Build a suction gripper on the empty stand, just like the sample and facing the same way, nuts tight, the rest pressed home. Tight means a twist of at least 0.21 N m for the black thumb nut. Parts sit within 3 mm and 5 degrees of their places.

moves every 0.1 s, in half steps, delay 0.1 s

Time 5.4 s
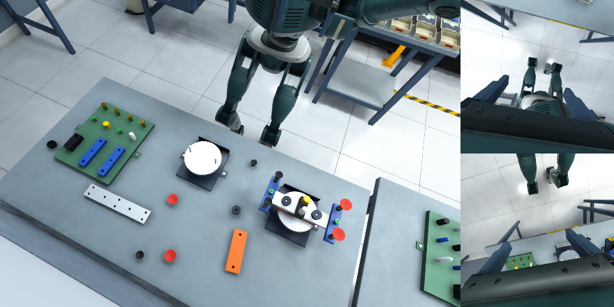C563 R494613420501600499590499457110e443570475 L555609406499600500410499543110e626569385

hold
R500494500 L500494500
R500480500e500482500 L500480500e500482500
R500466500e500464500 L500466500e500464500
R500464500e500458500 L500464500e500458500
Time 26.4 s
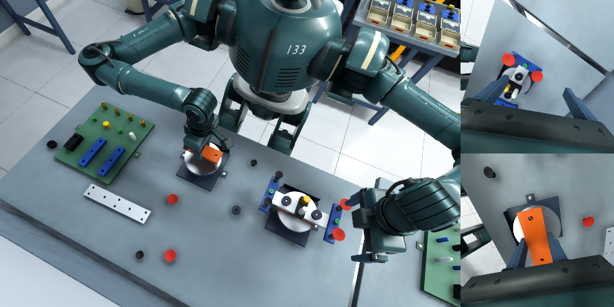C563 R489664335499600500458500409039e424617371 L576639273500600500490500401110e640606307

R500510500
R500510500
R500514500
R500512500
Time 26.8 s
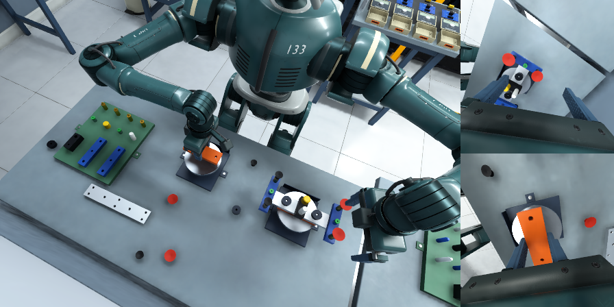C563 R489667335499600500458499409039e423619371 L576639273500600500490500401110e640606307

R500510500
R500510500
R500510500
R500510500
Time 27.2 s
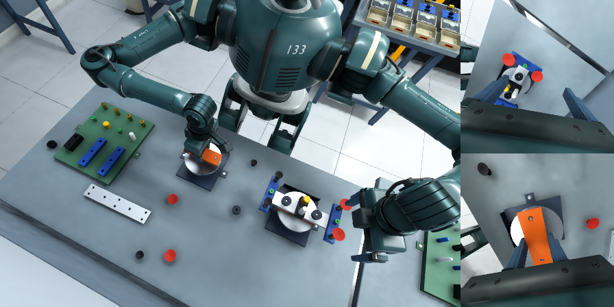C563 R489669335499600500458499409039e423620372 L576639273500600500490500401110e640606307

R500510500
R500510500
R500510500
R500510500
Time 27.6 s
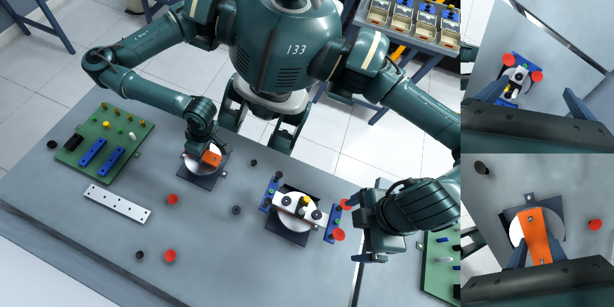C563 R489672335499600500458499409039e424621372 L576639273500600500490500401110e640606307

R500510500
R500510500
R500510500
R500510500
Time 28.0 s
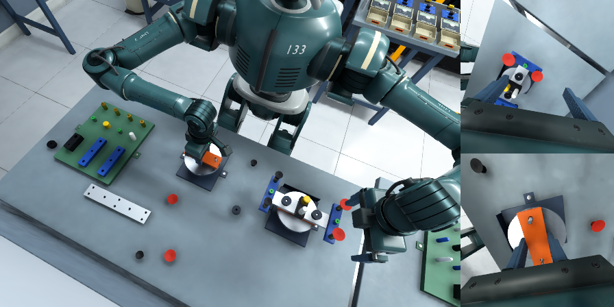C563 R489674335499600500458500409039e424622372 L576639273500600500490500401110e640606307

R500512500
R500514500
R500500500
hold
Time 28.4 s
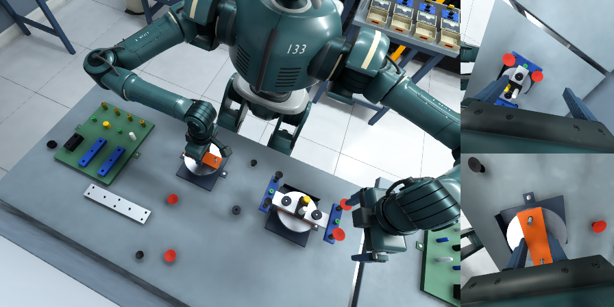C563 R489675335499600500458499409039e424623372 L576639273500600500490500401110e640606307

hold
hold
hold
hold
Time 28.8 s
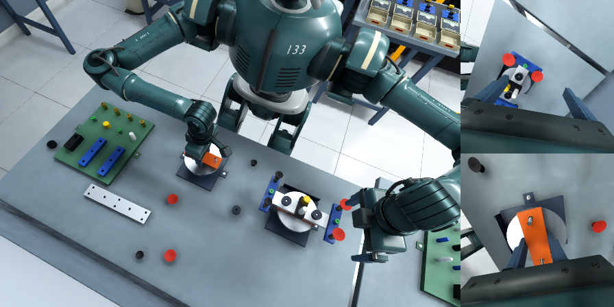C563 R489675335499600500458499409039e424623372 L576639273500600500490500401110e640606307

R501500501500500500510
hold
hold
hold
hold
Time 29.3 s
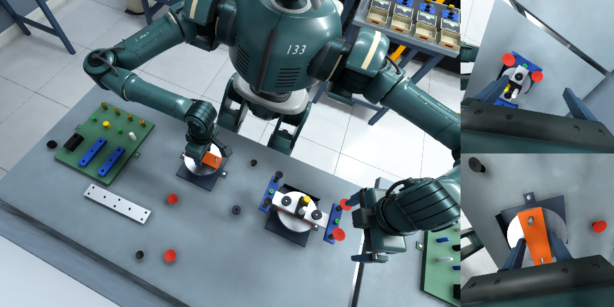C563 R489675335499600500458499409049e424623372 L576639273500600500490500401110e640606307

hold
R500480500
R497458497
R477440486
R455438475503498500504
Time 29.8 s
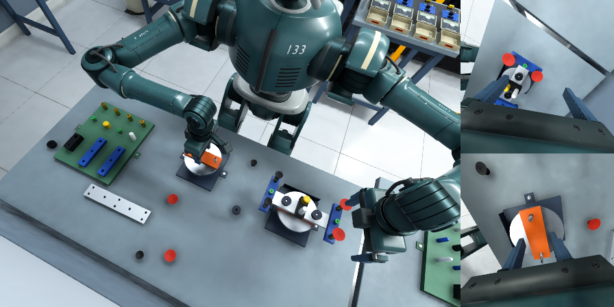C563 R488669334499600500458499409049e423621372 L576639273500600500490500401110e640606307

R432468464
R416504454
R409524450
R409530450500498500500
